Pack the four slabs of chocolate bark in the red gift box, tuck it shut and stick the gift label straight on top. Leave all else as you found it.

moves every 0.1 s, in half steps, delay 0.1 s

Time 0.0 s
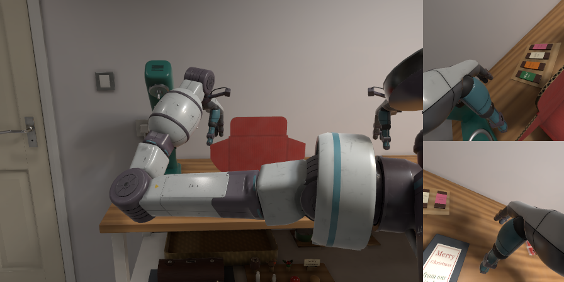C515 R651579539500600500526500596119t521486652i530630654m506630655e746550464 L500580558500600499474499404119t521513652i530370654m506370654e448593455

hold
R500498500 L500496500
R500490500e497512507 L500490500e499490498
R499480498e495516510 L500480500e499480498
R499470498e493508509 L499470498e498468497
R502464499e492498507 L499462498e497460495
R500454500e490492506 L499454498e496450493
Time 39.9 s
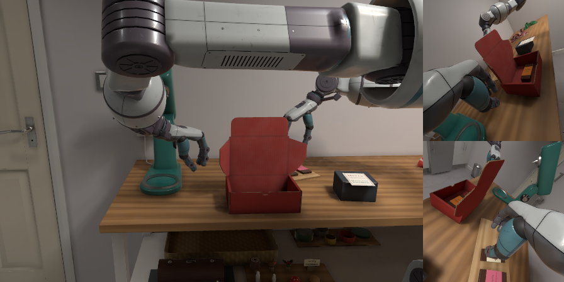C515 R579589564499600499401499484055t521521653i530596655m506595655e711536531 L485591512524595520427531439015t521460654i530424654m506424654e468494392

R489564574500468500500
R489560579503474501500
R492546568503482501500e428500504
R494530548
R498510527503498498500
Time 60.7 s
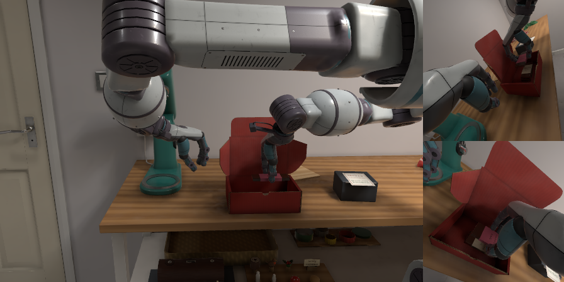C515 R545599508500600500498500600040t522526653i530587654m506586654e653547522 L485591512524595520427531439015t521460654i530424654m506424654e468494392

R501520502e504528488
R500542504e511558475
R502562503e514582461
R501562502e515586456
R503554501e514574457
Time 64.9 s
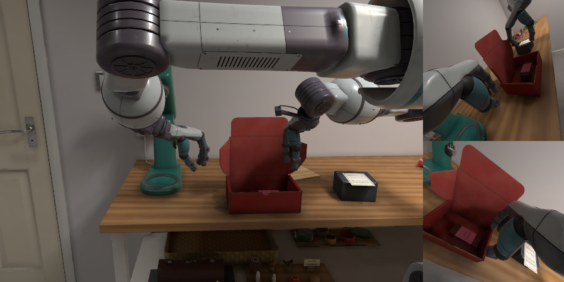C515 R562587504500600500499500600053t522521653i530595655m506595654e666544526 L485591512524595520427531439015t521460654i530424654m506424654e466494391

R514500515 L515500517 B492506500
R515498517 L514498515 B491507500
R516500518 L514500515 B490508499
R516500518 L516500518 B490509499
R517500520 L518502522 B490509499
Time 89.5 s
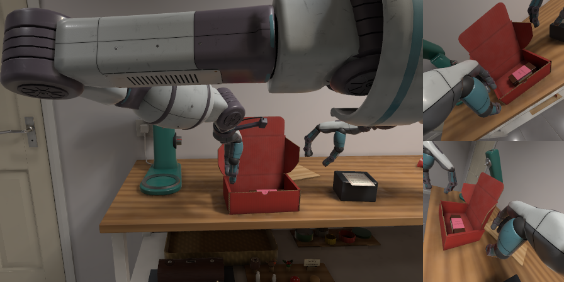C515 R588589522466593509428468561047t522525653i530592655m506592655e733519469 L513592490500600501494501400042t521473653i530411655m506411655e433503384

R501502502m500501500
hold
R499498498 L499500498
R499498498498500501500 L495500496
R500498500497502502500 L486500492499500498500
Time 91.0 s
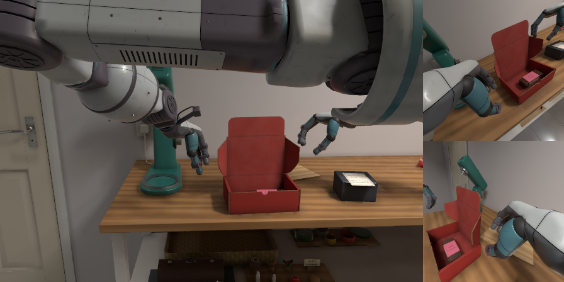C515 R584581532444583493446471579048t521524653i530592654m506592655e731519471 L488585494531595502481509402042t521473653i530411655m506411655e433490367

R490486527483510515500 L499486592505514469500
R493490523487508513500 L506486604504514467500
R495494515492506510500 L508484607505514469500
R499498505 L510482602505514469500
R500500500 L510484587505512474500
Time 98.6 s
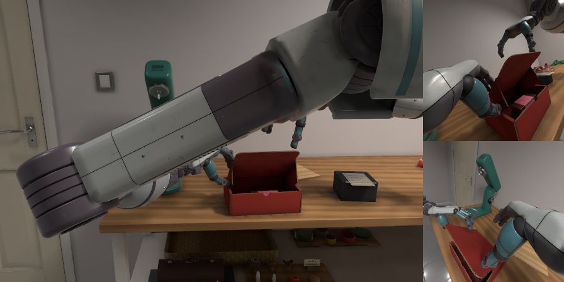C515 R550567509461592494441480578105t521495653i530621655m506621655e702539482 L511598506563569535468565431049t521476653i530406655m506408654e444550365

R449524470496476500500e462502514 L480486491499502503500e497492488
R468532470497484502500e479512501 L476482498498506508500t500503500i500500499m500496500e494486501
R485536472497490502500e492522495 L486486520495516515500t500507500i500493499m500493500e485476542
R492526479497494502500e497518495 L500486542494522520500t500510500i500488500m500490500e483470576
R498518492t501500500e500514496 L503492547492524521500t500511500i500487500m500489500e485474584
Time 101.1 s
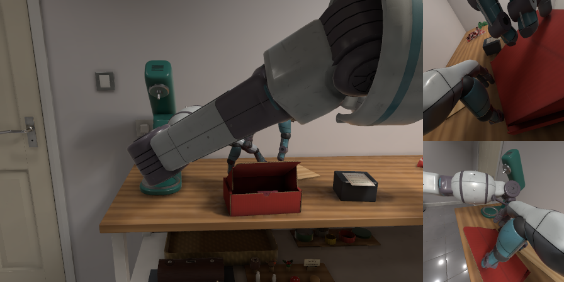C515 R538575499463591481426484566105t521495653i530621655m506621655e693540485 L530612532504599484402501482085t521495653i530390654m506390654e466559435

Lt501500500
Rt500500501
R501504497
R501520486500498500500t501500501 L502500496
R501538474499494498500t501500500 L501500495
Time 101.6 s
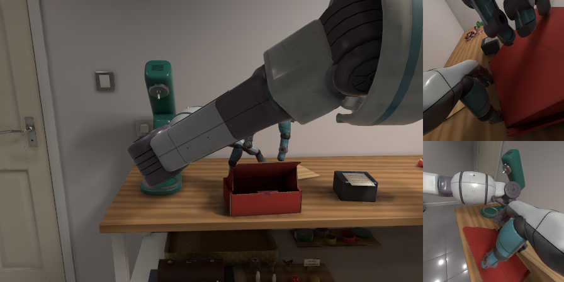C515 R538575499463591481426484566105t521495654i530621655m506621655e693540485 L530612532503599484401500483085t521495653i529390654m506390654e466559435

R497556464499488494500 L501500495
R495562461498484492500e490508499 Li501499500
R492564463498480492500e484500505
R491562470498476489500
R492562475498474489500
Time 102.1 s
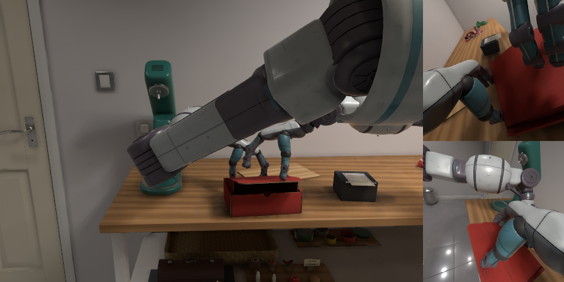C515 R537590490472593475417490555105t521495653i530621655m506621655e691543485 L531612531503599484401500483085t521495653i530389654m506390654e466559434

R491558477497476490500
R494556483500482496500
R498550489501488502500 Li499500500
R504538491502494515500
R507526496503500524500
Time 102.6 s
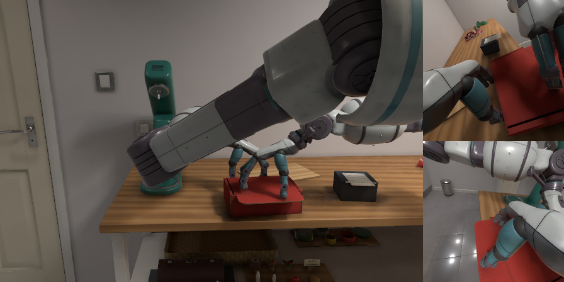C515 R536603485480593471409493541106t522494653i530621655m506620654e686544486 L530612531503599484401500483085t521495653i530389654m506390654e466559434

R507526496505504527500t499501500e542556461
R502526496506506529500e539560456
R500526496506508529500e536564451
R498524497505508527500t498502500e530566449
R498522497507506526500t497503500m499500500
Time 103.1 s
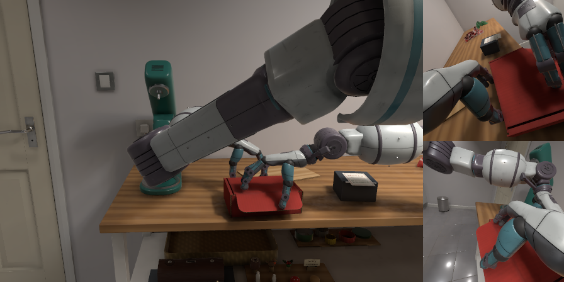C515 R536607485456587477416469544107t523493653i530621655m506621654e696557476 L531612531503599484401500483085t521495653i529389654m506390654e466559434

R499520498507506524500t497503500
R497516499507506519500t496503500m499499500 Li501500500
R496514500507506515500
R496512500506504513500m499498501
R496512500507504512500t495503501
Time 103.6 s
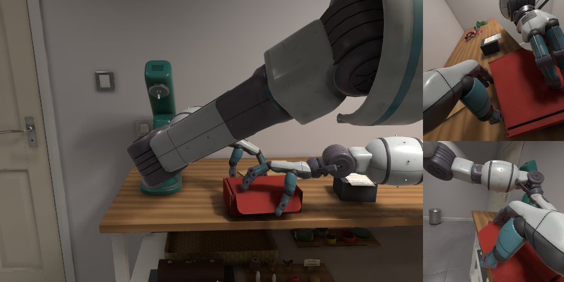C515 R535609484440579484425452546106t523495653i530621655m505622654e700573463 L531612531503599484401500483085t521495653i530389654m506390654e466559434

R497510502508506514500
R497510502507506512500 Li501500500
R497508502507504512500t495504500m500498500
R498506504506504510500t496503500m501500500
R499500505506502510500t498505501i500497501m501500500 L500502500
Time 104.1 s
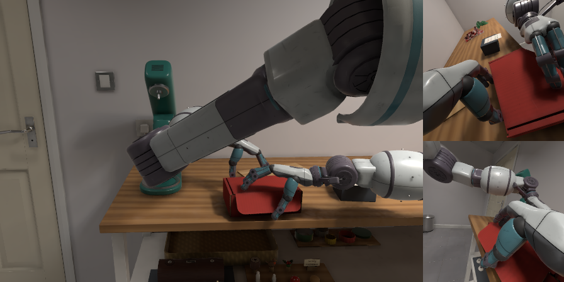C515 R534611484433573491432443545106t523494653i530621655m505620655e701581455 L531612531503599484401500483085t521495653i530389654m506390654e466559434

R501492509506500510500t499507502i500496501 L500502500498500501500
R502482511506500510500t499501500i500501500
R503478512505500509500t497501499 Lt502500501
R501470518t495501499 Li501500501
R498462524504500502500t493503500 Lt503500501
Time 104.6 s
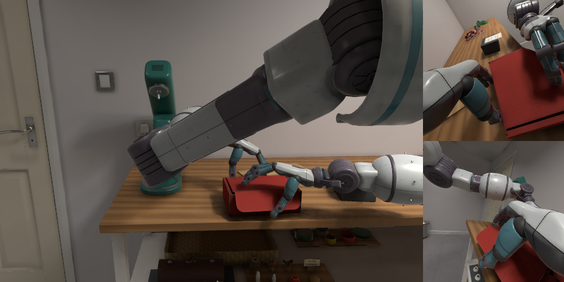C515 R534608485427569494437437544108t526492653i530620655m506621655e701584452 L530612532503599483402500482085t520495653i529389654m506390654e466559435

R497454530t492505501
R495452534501500495500t492506501 Lt502500500i501501500
R490456538500502484500t492507501 Lt502494500i501504500m500502500
R487466536497506476500 Lt502488500i500508500m500504500
R486476532496508470500t495505500 Lt502486500i500509500m500505500
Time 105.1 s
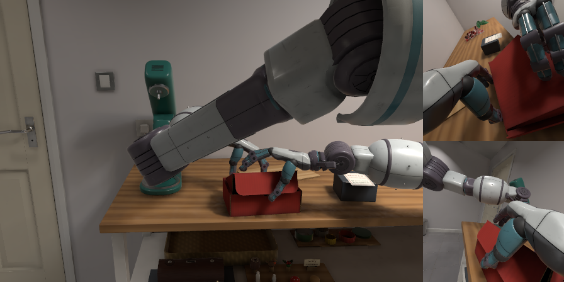C515 R533598493432573495433441546106t521494653i530621655m506621655e700578458 L531612532503599483402500482082t520493654i529391655m506391654e466559435

R485486525497510467500 Lt501491500i501506500m500502500
R486490523501510467500 Lt501499500i501501500m500499500
R489498521505510466500i500498500 Lt500505500i501498500
R491498517507508473500t498504501 Lt500507500i501497500m500497501
R493500511504504479500i500495501 Lt500507500i501496500
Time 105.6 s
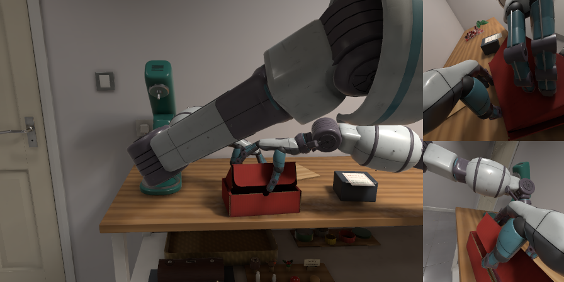C515 R531596499454589500424460552107t520495653i530624654m506621655e690575465 L530612531503599483402500482071t521485654i529395655m506393654e466559435

R497500507502502487500i500494501 Lm500498500
Rt498505501 Lt501504500i501496500
Rt499505500i500493501
Rt499505501 Lt501503500
Ri500493502
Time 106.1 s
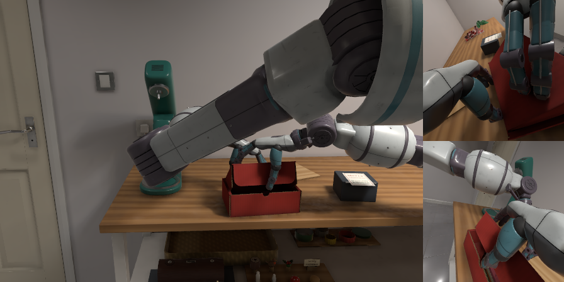C515 R530596500459591502423465553106t521495653i530623654m506621655e686574468 L530612531503599483402500482080t521492654i529392655m506390654e466559435

Ri500493502
R498502501t499505501 Lm500499500
R495504503499498491500i500492501
R493508504497498483500e479468531
R490508506494498478500
R490510506493498476500t498504500
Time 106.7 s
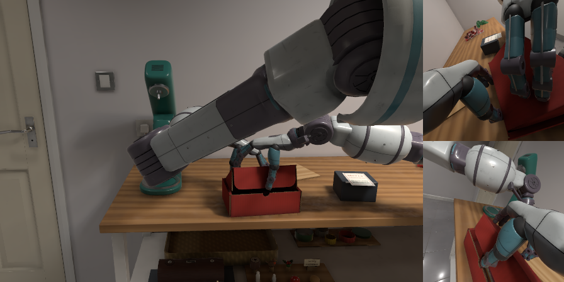C515 R530597500465594501421470553102t522496654i530617655m506621655e684571471 L530612531503599483402500482081t521493654i529392655m506390654e466559435

R489512504494498475500i500499501 Lt500501499
R492514502494500475500t497503500
R492512502496500477500i500500501 Li501498500
R495516503497500479500t496503500i501500500
R495516503496498481500
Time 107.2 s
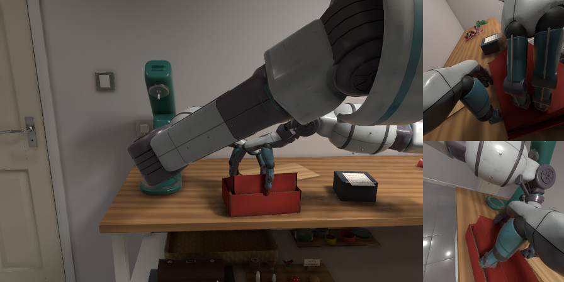C515 R528599500482598497417487555105t524495653i530619655m506621655e675564478 L530612531503599483402500482082t520493653i528392655m506389654e466559435

R497518499494498483500t494505500
R498516497495498484500i501500500
R499514491496498489500t493506501
R499512487494498490500t492506501i500501500m500499500
R499510482494496490500t492506501m500498500
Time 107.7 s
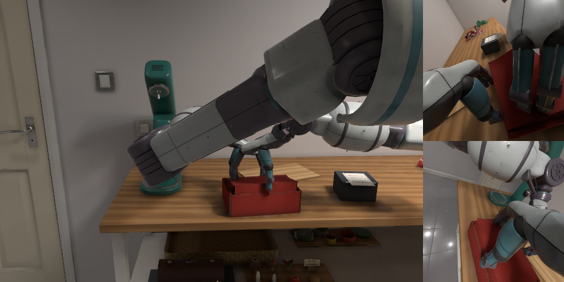C515 R528602499491599495417495556106t523495653i530620655m505623654e670562480 L530612531503599483402500482082t520493653i529392655m506389654e466559435

R499508482493496488500
R500510484492496486500m502495501
R498510489491498489500m502494501
R499508494492498491500t503497500 Lt501501500i501498499
Rt505496500
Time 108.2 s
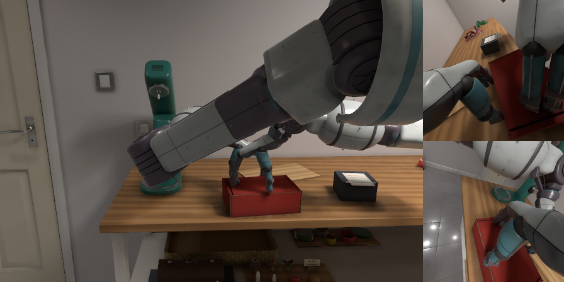C515 R528603496498600491417503555101t516500654i530620655m506622654e667560481 L530612531503599483402500483083t521493653i529391655m506389654e466559435

Rt505496499m500496500
Li501498500
hold
R501500497t501501500m500496501
R501480497499498498500t500505500i500496499m500495500 Li500499500
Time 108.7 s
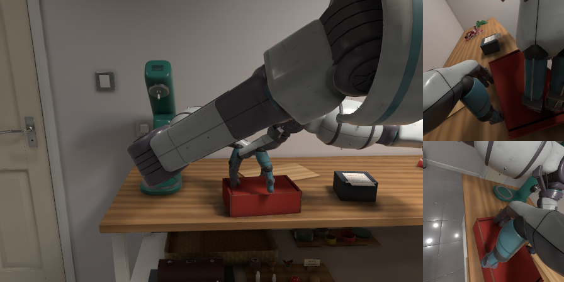C515 R529603495500600490416505554104t521496653i530620655m506619654e666560481 L530612531503599483402500483085t522494653i530389654m506389654e466559435

R501452497502496496500t500508500i500492499m500492500e494466520
R500412500507494496500t500510500i500490500m500491500e491442531
R506392499512490493500t500510500i500490500m500490500e491426536 L500498500
R537400503526476482500t500511500i500490500m500489500 L497482502
R572428511541460471500t500512500i500489500m500489500 L492464507500498500500i500501500
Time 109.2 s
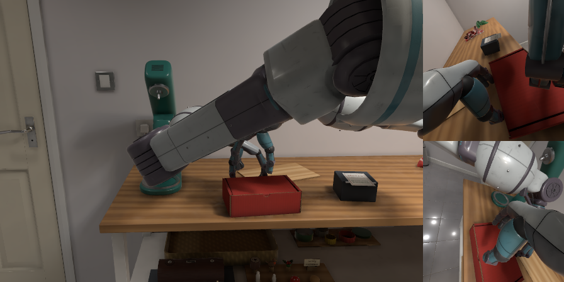C515 R532583496507600501412506547076t521509653i530606654m506605654e666545489 L530611531503599483402500483085t522494653i530388654m506389654e466559435

R598468516548452464500t500511500i500489500m500489500 L484440508504498500500
R613500516550448458500t500510500i500489500m500489500 L474428499507496500500t500497500i500503500m500502500e468464486
R620518514549448454500t500509500i500489500m500488500 L459426475514496501500t500493500i500506500m500505500
R622520508548448448500t500509500i500489500m500488500e565420507 L451432453522496501500t500490500i500509500m500509500
R623522498543448444500t500509500i500489500m500494500e557420505 L448444440524496502500t500488500i500511500m500511500
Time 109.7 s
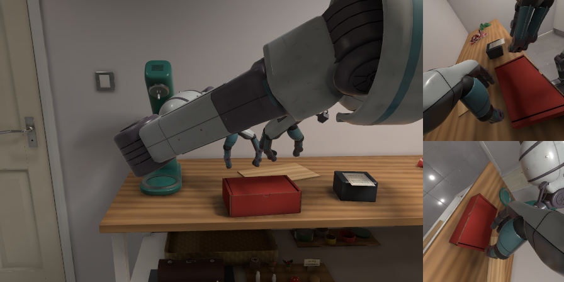C515 R558580502527584547404523514046t521523653i530591654m506589654e679528492 L524596530502600491402501480077t522490653i530393654m506393654e460552431

R624520493541450440500t500509500i500496500m500496500e552422501 L452452443523498503500t500488500i500511500m500511500
R628524488536450436500t500503500i500495500m500497500e546426498 L464466456517498501500t500490500i500511500m500511500
R633524485531452435500t500503500e538428498 L477476474512498500500t500491500i500511500m500511500
R635526480527454432500i500499500m500499500e533432497 L488490488t500492500i500511500m500511500
R636524474523456430500t501508498i500496499m500498499e527436495 Lt500492500i500504500m500505500
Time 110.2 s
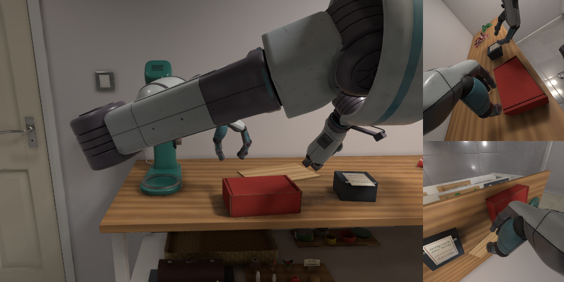C515 R590584501530545584428568490030t521532653i530582654m506582654e693509492 L514586520501600508403502478044t522474653i530410654m506410654e446541411

R635522468518458429500t500502500i500499500m499500500e517438494 L498498501t500498500i500504500m500505500
R630526464513460429500t500503500i500497500m500499500e510448497 Lt500498500i500503500
R608544470510466435500t500507499i500495499m500497500e498480501 Lt500502500i500499500m499500500
R580560482507474446500t500499500i500501500m500500501e502534499 Lt500495499i500503499m500501499
R543578493503484463500m500501500e503578498 Lt499500500i500501500m500501500
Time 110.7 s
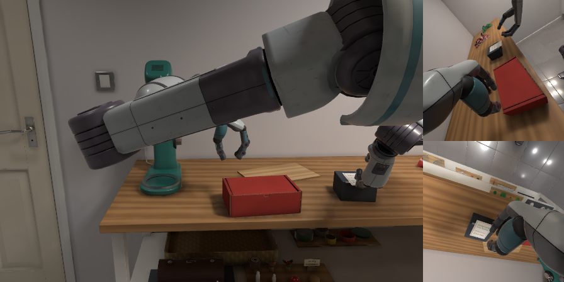C515 R621590494513517598482597486019t522539652i530577654m506580654e698496491 L514585519501600508403503478035t522470653i530415654m505415654e445540411

R515586502500492477500e506600494 Li500499500m501500500
R497574507500496488500e497584495 Lt500494499i500503500m500502500
R494556506500498493500e500566493 Lt501486497i500508498m500505499
R494532501e503540493 Lt502484496i500510497m500506498
Lt500504502i500497501m500499501
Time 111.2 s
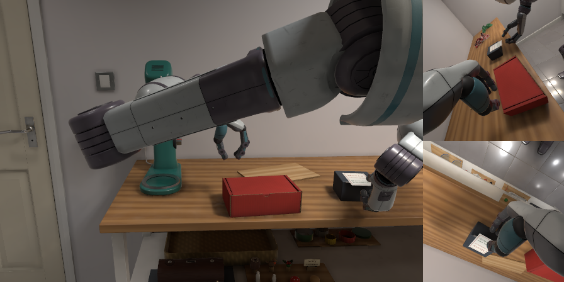C515 R623607495509513599499599487026t522535653i530581654m506581654e699515490 L514586520501600507403503478020t522460651i530421653m506419654e445540411

Lt499510503i500494502
hold
hold
hold
R499506514e518514491
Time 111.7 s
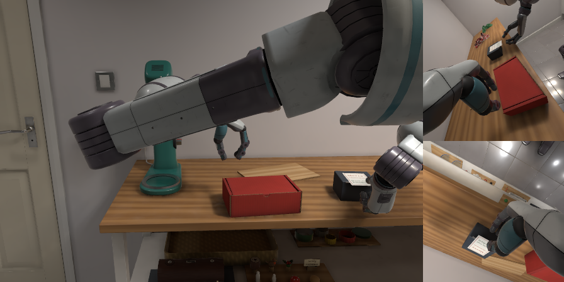C515 R623608495509514599498599487026t522535653i530581654m506581654e699517489 L514586519501600507403503478030t521467653i530417654m506417655e445540411

R502510527e534526482
R505510535e530518484
R505502532
R503500528
R500502523
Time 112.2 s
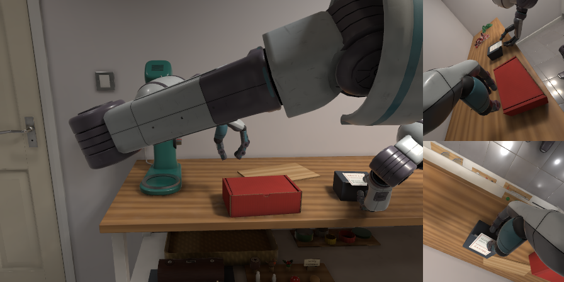C515 R624609503510513599498599487026t522535653i530581654m506581654e705520487 L514586519501600507403503478030t521467653i530417654m506417655e445540411

R499500514
hold
hold
Rt500501500i500499500m500499500
Rt500504500i500496500m500496500
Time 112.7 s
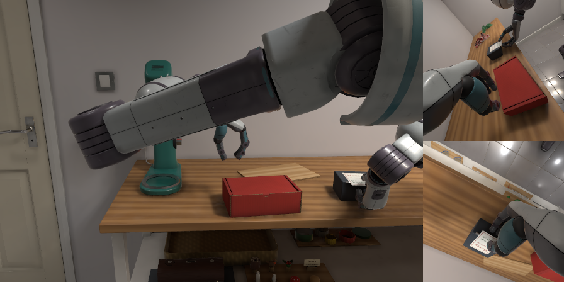C515 R624609504509514599498599487026t522535653i530581654m506581654e705519487 L514586519501600507403503478030t521467653i530417654m506417655e445540411

hold
Ri500496500m500495500
Rt500503500i500496500m500495500
Ri500496500
Rt500503500i500496500m500495500
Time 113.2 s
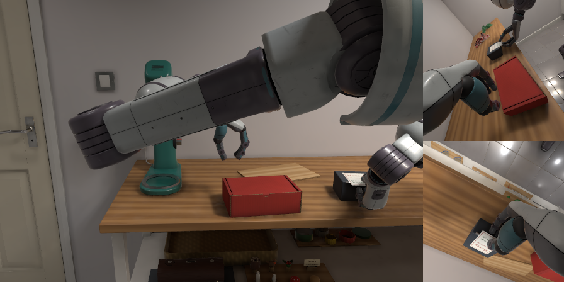C515 R624609504509514599498599487015t522539653i530575654m506575654e705519487 L514586519501600507403503478030t521467653i530417654m506417655e445540411

Rt499503500i500496500m500495500
Rt499503500i500496500m500495500
Rt500503500i500496500m500495500
Rt500503500i500495500m500495500
Rt500503500i500495500m500496500
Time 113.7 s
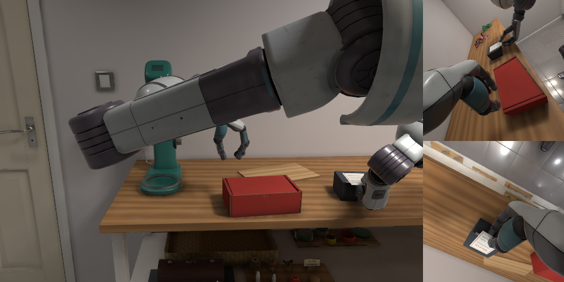C515 R624609504509514599498599487005t521544653i530569655m506568654e705519487 L514586519501600507403503478030t521467653i530417654m506417655e445540411

Rt500503500i500496500
Rt500504500
Rt500499500
Rt500504499i500497499m500498499
Rt501509497i500493497m500496498
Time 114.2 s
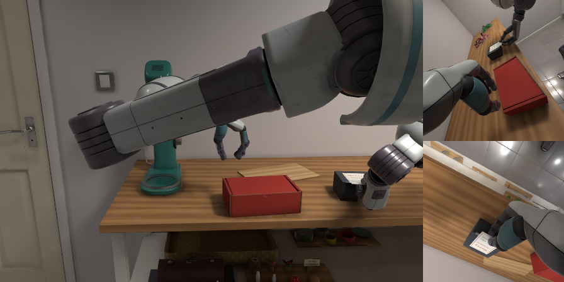C515 R624609504509514599498599487000t521546653i530565655m506565655e705519487 L514586519501600507403503478030t521467653i530417654m506417655e445540411

Rt501513495i499491496m500495497
Rm500496498
Rt501512496m500496498
Ri500492497
hold
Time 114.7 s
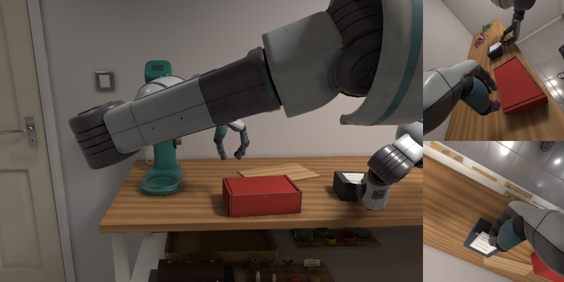C515 R624609505509514599498599487000t521547652i529563654m506564654e705519486 L514586519501600507403503478030t521467653i530417654m506417655e445540411

hold
hold
R500488500
R501474502
R501466502
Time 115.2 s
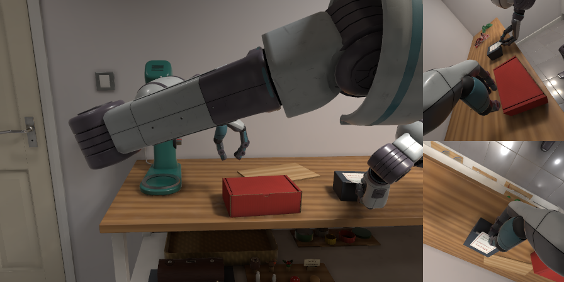C515 R624608505509514599498599486000t521547652i530563654m505564654e705519487 L514586519501600507403503478030t521467653i530417654m506417655e445540411

R501464502
R500456500
R498446501
R495442499500500500500
R485444498e492462507
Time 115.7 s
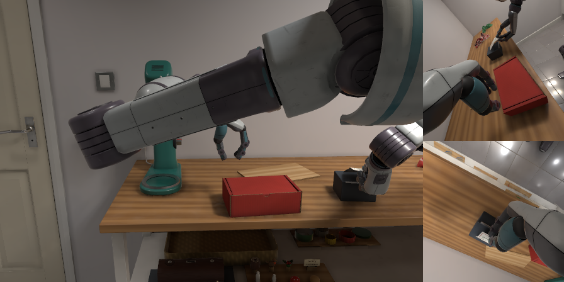C515 R624597505509514599498599486000t521547652i530563654m505564654e708512486 L514586519501600507403503478030t521467653i530417654m506417655e445540411

R459452494498498501500e466470518
R431466490497496499500
R406482487497494499500
R390488487497492499500
R384494486496492500500
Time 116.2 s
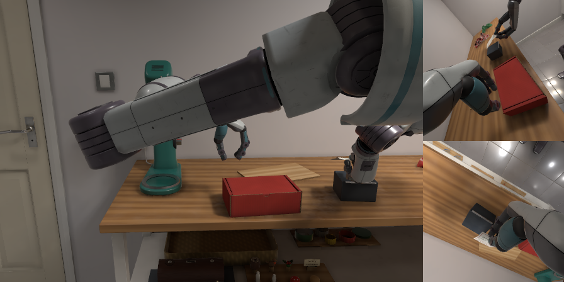C515 R608587503506516599499599484000t521547652i530563654m505564654e698507491 L514586519501600507402502478030t521467653i530417654m506417655e445540411

R385498483496492500500
R386500482497492499500
R386502482497490499500e393514513
R385502483496490500500e396510509
R385504483496490500500
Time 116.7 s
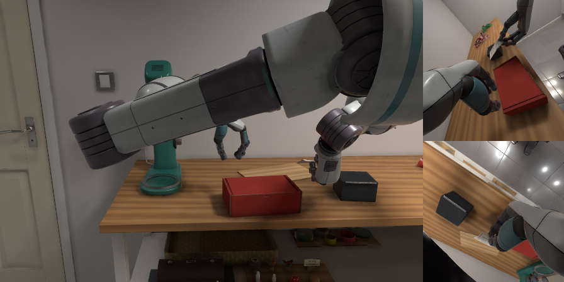C515 R578587498499519598501598481000t521547652i530563654m505564654e670512497 L514586519501600507402502478030t521467653i530417654m506417655e445540411

R386508482496492500500
R387508484496492500500
R390506484497490502500e427560483
R397506485497490502500e448600475
R422508486496492500500e465604472
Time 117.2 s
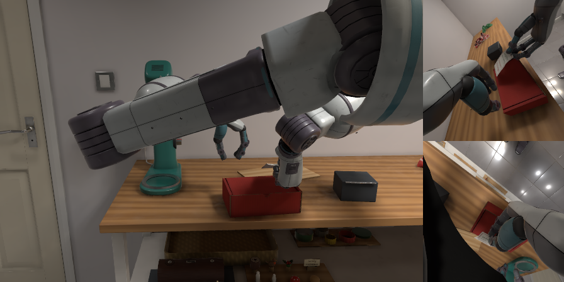C515 R549589494492523597502597477000t521547652i530563654m505564654e645518496 L514586519501600507403502478030t521467653i530417654m506417655e445540411

R446504493e475574478
R473500498e487538487
hold
hold
hold
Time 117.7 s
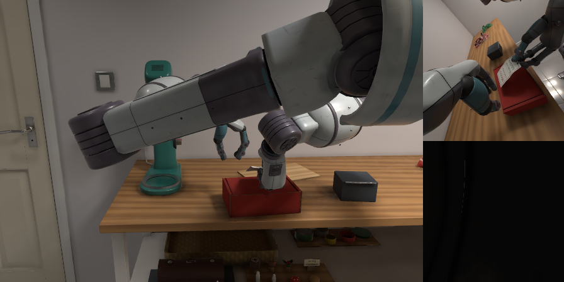C515 R539590492489524596503597476000t521547652i530563654m505564654e639535491 L514586519501600507403503478030t521467653i530417654m506417655e445540411

hold
hold
R502514511493498500500e519528493
R503526521487498501500e532548488
R505536520484500500500e526530493
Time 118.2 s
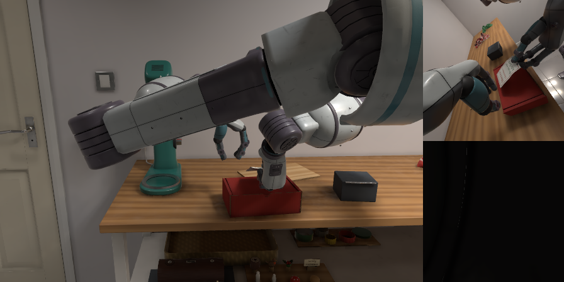C515 R539591493489527596503596473000t521547652i530563654m505564654e640536491 L514586519501600507403503478030t521467653i530417654m506417655e445540411

R504530514487500501500e514506501
R502520508486498499500
R500514500483498499500
R497506499482500497500
R498504501482500497500 L504500500
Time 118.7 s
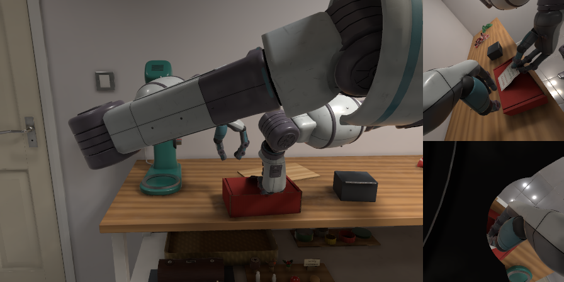C515 R539598495488540591504592460000t521547652i530563654m505564654e645541490 L514586519501600507403503478030t521467653i530417654m506417655e445540411

R499506503480500498500 L519508500
R501506502481500500500 L539518500
R502506503481500500500 L564526499
R500506504481500500500 L581532498
R499506503482500497500 L582534497
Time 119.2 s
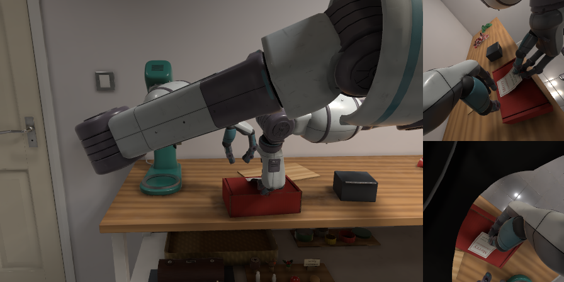C515 R539600496489555583505583445000t521547652i530563654m505564654e647542489 L523590519501600507403503478030t521467653i530417654m506417655e447544413

R500508500482500497500 L571538494
R499506503483500499500 L548540487
R499506503486500499500 L525544483
L510538485
L504530491
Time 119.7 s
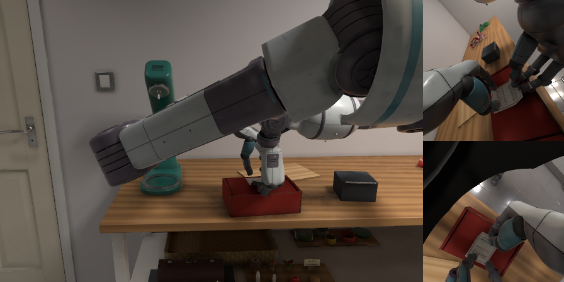C515 R539602496490567574507574434000t521547652i530563654m505564654e648544489 L537600517501600507403502478030t521467653i530417654m506417655e452552416

L501524495
Rt500512496m501495498 L502522496
L502512499
L500508500
hold
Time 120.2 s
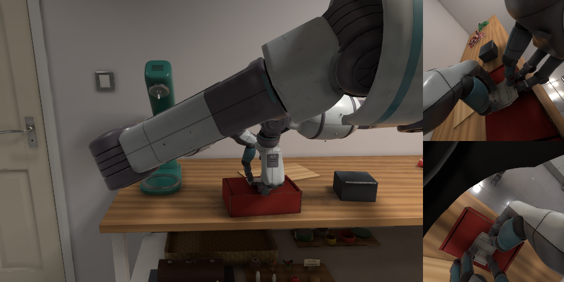C515 R539602496490567574507575434000t521547652i530563654m506564654e648544489 L537604516500600507403502478030t521467653i530417654m506417655e452553414

hold
Rt500509497i500495498m500497498 Lt501500500
R499496503t500503499i500498499m500499499
R500494504t500499500i500501500m500501500
R500494504
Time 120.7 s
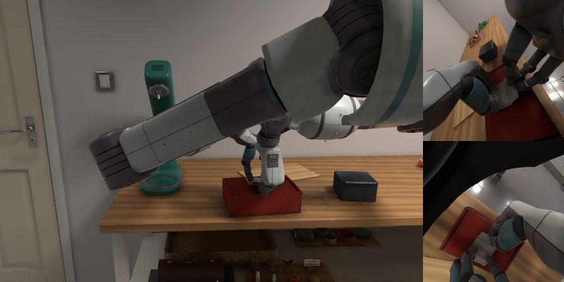C515 R539602496490567574507575434000t521547652i530564654m506564654e648544489 L537604516500600507403502478030t521467653i530417654m506417655e452553414

R499494503t500499500i500501500m500501500
R498494501t500499500i500501500
R500494496t500497500i500503500m500503500
R501496490t500493500i500511500m500509500 Lt502500500
R502498485i500513500m500512500 L500508500i500499501
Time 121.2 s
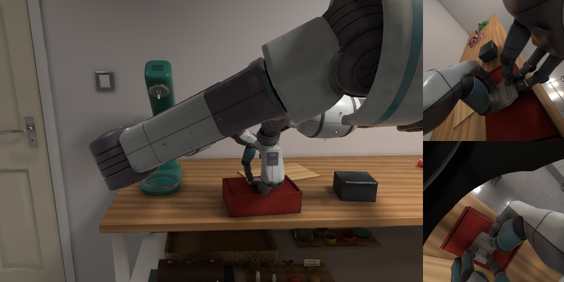C515 R539601496490567574507575434006t521543652i530569654m506569655e648544489 L537604516501600507402502478030t521468653i530417654m506417655e452553414

R502500480t500496501i500512500m500511500
R503500477t500499501i500509500
R502500473499500498500 Lt497502501
R502492468i500498500m500504500
R502482464i500495501m500500499 Lt496502501
